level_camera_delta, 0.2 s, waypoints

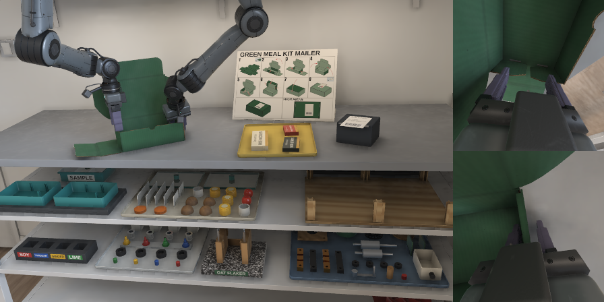R -224 510 1584, -9 87 48, 92 -11 38, 34. L -432 449 1479, 0 100 1, 38 1 -93, 79. Base. Camera 534, -2 36 93, 100 6 0

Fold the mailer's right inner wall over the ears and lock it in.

R502500501503500500500 L500504498499500500501 B500500500
